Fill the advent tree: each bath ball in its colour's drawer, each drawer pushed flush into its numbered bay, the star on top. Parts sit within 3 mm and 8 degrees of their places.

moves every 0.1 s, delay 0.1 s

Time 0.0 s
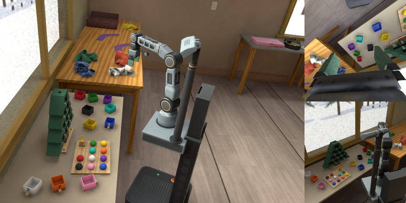C531 R497699707500600500465500406094e561663654

hold
B500500504
B500500514
B500500529
B500500544
R499500499 B500500556
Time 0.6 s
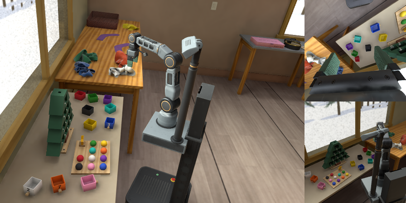C531 R493699703500600500470500405094e561663654

B500500565
B500500572
R500500499 B499500577
B499500579
B500500577
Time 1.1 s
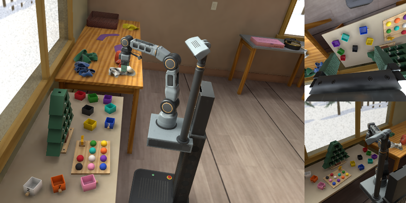C531 R482699678500600500494500400094e559663648

B500500573
B500500565
B500500557
B500500544
R499500501 B500500530
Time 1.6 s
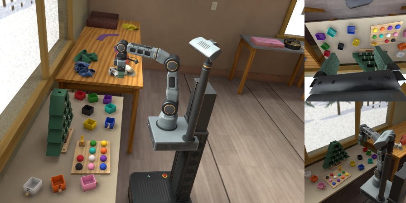C531 R476699653500600500518500402094e558663642

B500500515
R500500502 B501500507
B504500509
B509500519
B514500530
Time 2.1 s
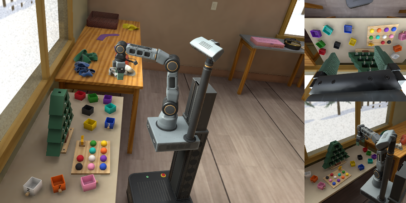C531 R475699648500600500523500403094e558663641

R499500499 B519501541
R500500499 B523501550
B526501557
B529502562
B533502571
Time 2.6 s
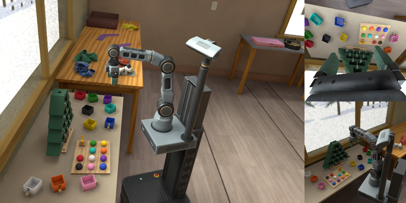C531 R465699627500600500539500408094e549663634

B536503576
B537503579
R500500499 B538503582
B539503583
B540503584
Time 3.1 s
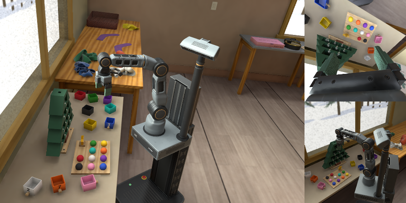C531 R457699587500600500563500423094e536663619

B539503584
B538503582
B537503579
B535503574
B533503568
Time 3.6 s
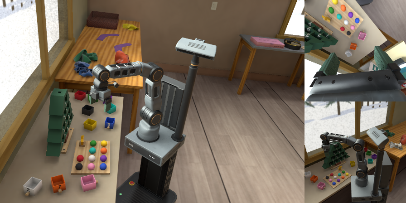C531 R461699546500600500583500445094e527663599

B529502561
B525502552
B521502545
B518501537
B513501527
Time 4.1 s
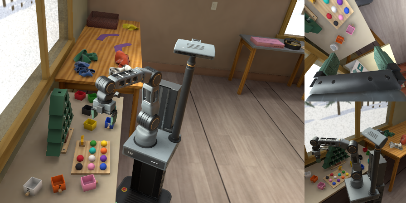C531 R470699518500600500593500463094e524663583

R499500501 B508501517
B504501509
hold
hold
hold
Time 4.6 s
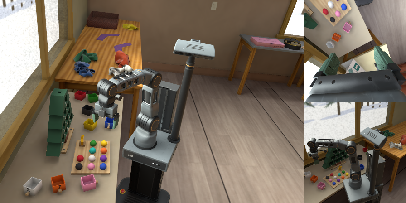C531 R472699513500600500594500467094e523663578

R496510507500505500460 B500500500
R492521513500510500460
R487532521500514500460
R485539526500518500500
R484543528500520500500
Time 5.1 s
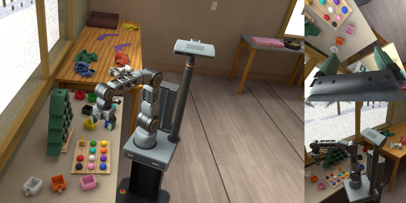C531 R468709519500600500588500452091e525663581

R483543528500520500466
R483543528500520500500
R483543528500520501500
R484543528501520501500
R484543528501520500500
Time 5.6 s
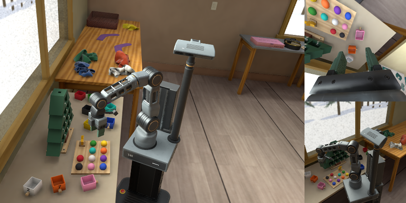C531 R459732533500600500565500424053e525663582

R483543528500520500500
R484541527500519500500
R488533522500515501500
R491523515500510501500
R495512508500506500500
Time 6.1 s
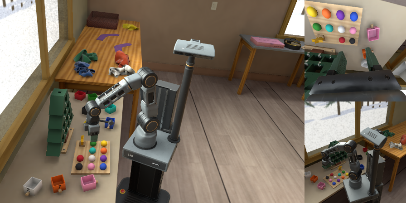C531 R451752546500600500538500407053e518663580

R498505504
R499501501
hold
hold
hold
hold
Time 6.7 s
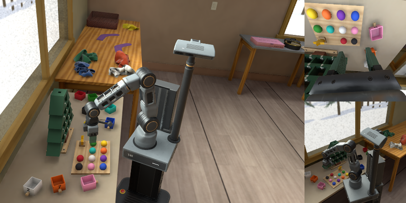C531 R450754548500600500534500406053e516664579

R500501500
R500505500e500505500
R500512500e501512500
R500518500e501519500
R500522500e500522500
R500527500e498523499
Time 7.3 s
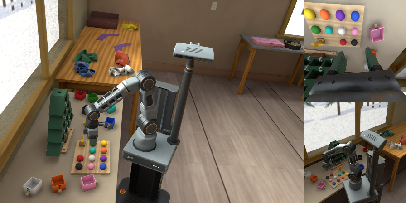C531 R450760548500600500535500406053e516668579

R500527500e498523499
R500524500e499522500
R500521500e500521500
R500521500e500521500
R500522500e500521500
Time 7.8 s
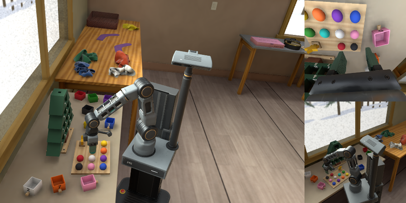C531 R450773548500600500535500406053e515680579

R500520500e501521500
R500520500e501521500
R500520500e501521500
R500521500e500522500
R500521500e501522500
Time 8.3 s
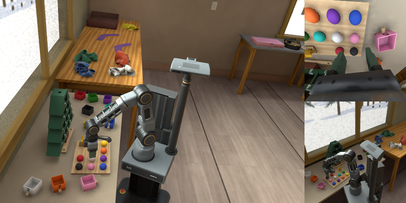C531 R450784548500600500535500406053e515691579

R500522500e500522500
R500521500e500521500
R500521500e500521500
R500518500e502521501
R500513500e503519501
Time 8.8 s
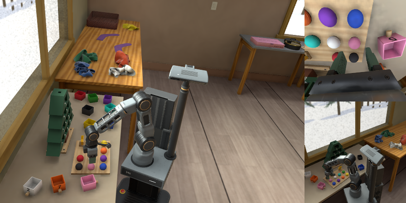C531 R450795548500600500535500406053e515702579

R500506500e503511501
hold
hold
hold
hold
R500510500
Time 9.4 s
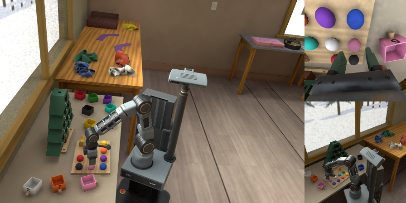C531 R450798548500600500535500406053e516707580

R500519501
R499525501
R500524502500500501497
R500521501501500501496
R500516501
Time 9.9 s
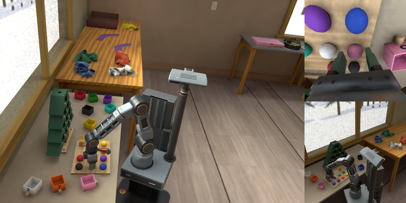C531 R450808548500600500535500406053e512708577

R500509500500500500500
hold
R500500500500500500497
hold
R500500500500500500497
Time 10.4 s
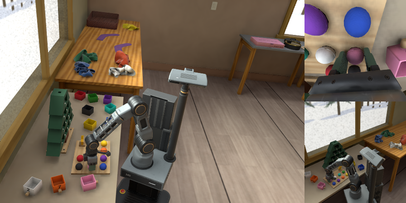C531 R450811548500600500534501406046e510709576

hold
R500500500500500500497
hold
R500500500500500500497
R500498500
R500487500
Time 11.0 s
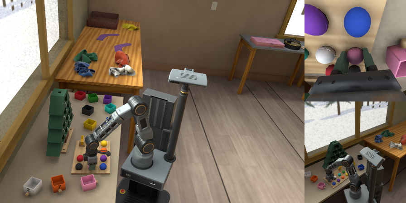C531 R450811548500600500534500406040e510709576

R500474498
R500462492
R500456482
R501464467
R502478454
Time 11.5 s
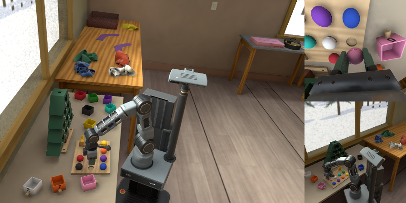C531 R450794543499600500534501406040e516707579

R501492447
R501499447
R502502457499500500500
R501502470
R501501484
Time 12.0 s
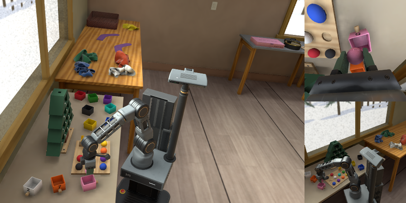C531 R452791519500600501535501406040e512709571

R500501492
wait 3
R500500500
hold
hold
R500508500
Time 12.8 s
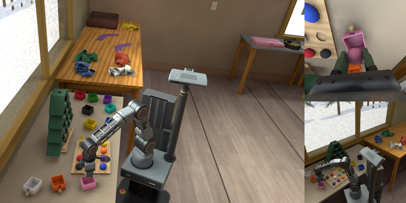C531 R452791516500600500534500406040e510710568

R500516500
R500521500500500499500
R500521500
R500519500
R501514500500500500508
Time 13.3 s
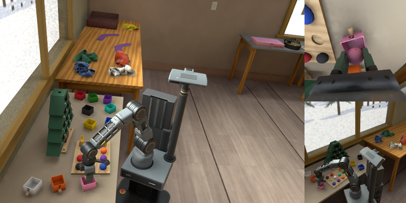C531 R452799516500600500534500406040e508711566

R501507500
R500502500
hold
hold
hold
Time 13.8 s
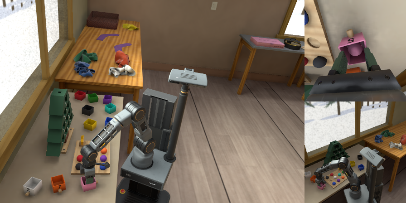C531 R452803516500600500534500406048e507712565

R500489501500500500505
R501479505
R504478519
R507486534
R509494546
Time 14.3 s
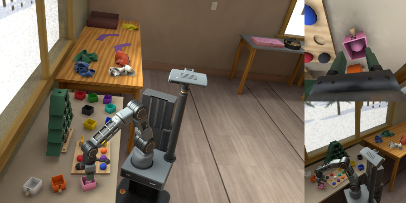C531 R452796519500600500535500406053e510710569

R510499551
R510502553
R511503554
R511503554
R511502555
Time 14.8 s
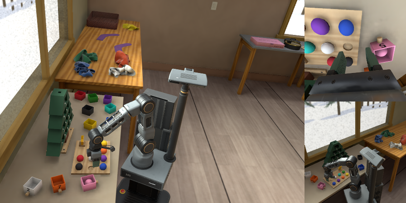C531 R457795545500600499534499406053e522706581

R510502555
R510502554
R510502554
R510502552
R508502541
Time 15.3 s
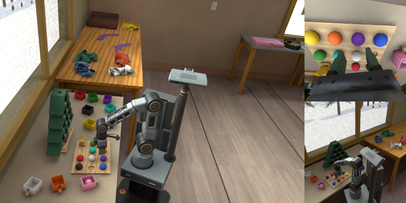C531 R461796573500600499534499406053e534706587

R506502529
R503501516
R501500507
R500500502
hold
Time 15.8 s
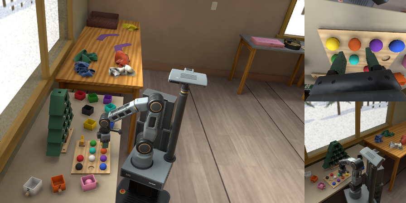C531 R463797586500600499534499406053e537706586

hold
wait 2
R500509500
R500519501500500501500
R500525501
R500525501501500500497
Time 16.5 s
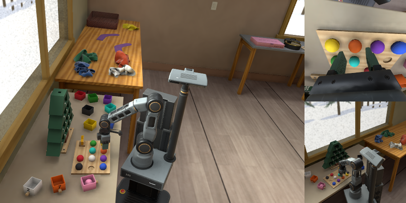C531 R463801587500600500535500406053e535706586

R500522500501500500496
R500517500
R500509500
R500503500500500500497
hold
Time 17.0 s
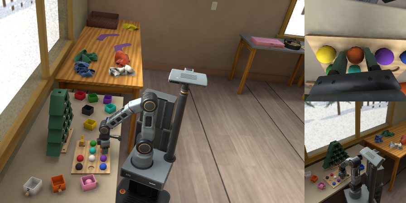C531 R463811587500600501535501406049e527706586

R500499500500500500497
R500500500
R500500500500500500497
hold
R500500500500500500497
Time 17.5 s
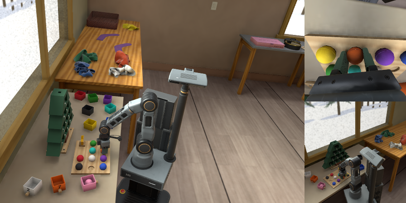C531 R463811587500600501535501406040e527706586

hold
R500498500
R500487500
R499473499
R495460493
R489455485
R479463473
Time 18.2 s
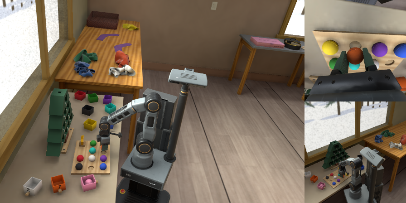C531 R463801586500600501534501406040e534706586

R472476463
R467490456499500500500
R466497454
R465501453
R465502452
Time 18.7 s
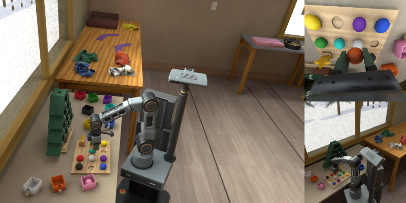C531 R450789567500600500534501406040e525706585

R465502452
R465502452
R465502453
R465502453
R465502453499500500500
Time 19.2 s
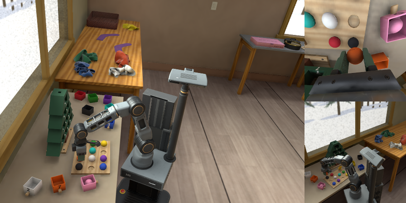C531 R433790542500600500534501406040e505711574

R465503453
R465503453
R467503455
R473502464
R481502474
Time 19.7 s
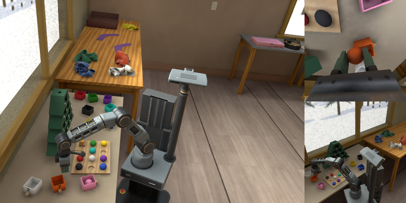C531 R416790518500600500534500406040e487723560

R489501486
R495501493
hold
hold
hold
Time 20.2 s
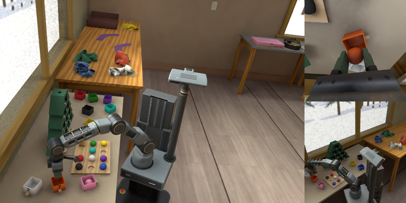C531 R411790510500600500534500406040e482730555

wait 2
R499508500
R499517500
R500523500
R500523500
R500519500
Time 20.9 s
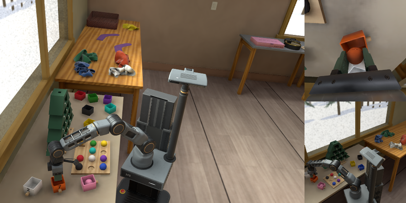C531 R410797510500600500534500406040e481731554

R500514500500500499508
R500507500
hold
hold
hold
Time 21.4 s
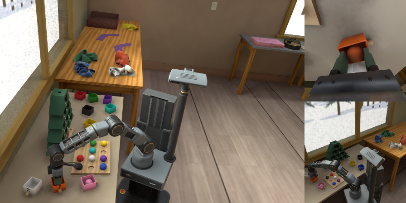C531 R410802510501600500534499406047e480733554

hold
hold
hold
R502489501500500500505
R505480503
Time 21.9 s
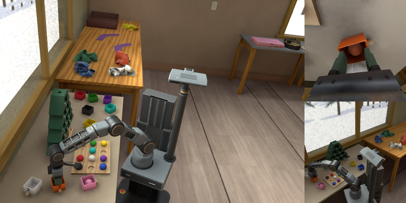C531 R410802510501600500534499406048e480733554

R516479511
R528488519
R538495525
R543499527
R545502529501500500500
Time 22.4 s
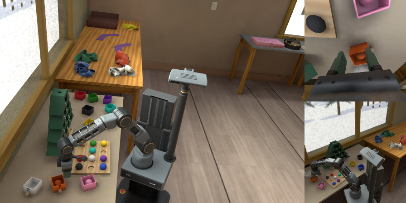C531 R423795519500600499534499406053e489722560

R545502530
R545502530
R545502529
R545502529500500500500
R544501529
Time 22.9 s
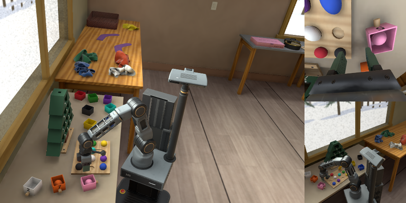C531 R446797535500600500534500406053e508710573

R544501530
R542502528
R534502522
R523501515
R512500508
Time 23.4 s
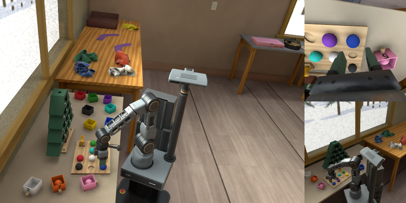C531 R466798549499600500534500406053e528706585

R505500503
R501500501
R500500500
hold
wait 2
R500509500
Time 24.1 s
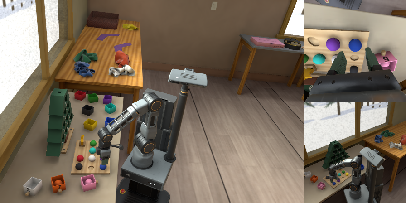C531 R468798551500600500534500406053e531706587

R500518500
R500524500
R500523501500500500497
R500520501500500500496
R500516500
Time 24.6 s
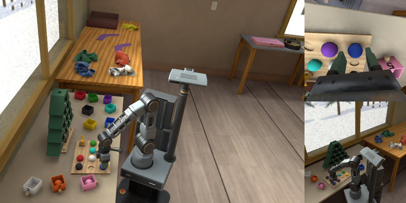C531 R468806551500600500534500406053e527706584

R500509500
hold
R500500500500500500497
hold
R500500500500500500497
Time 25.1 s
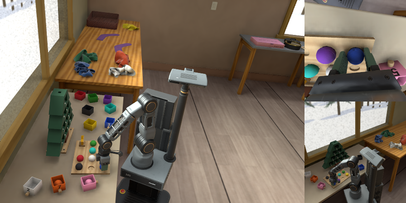C531 R468811551500600500534500406046e524706582

hold
R500499500500500500497
hold
hold
R500488500
R499474501
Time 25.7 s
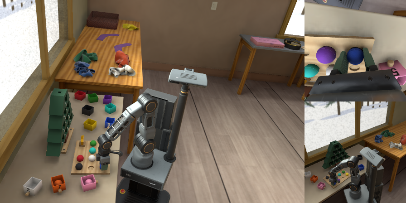C531 R468811551500600500534500406041e524706583

R499460508
R499455518
R500463533
R500477546
R499490554
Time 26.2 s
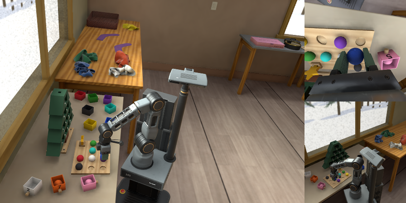C531 R467793558500600500534500406041e537706589

R500498557
R500501558
R500501558
R499502558
R499502557
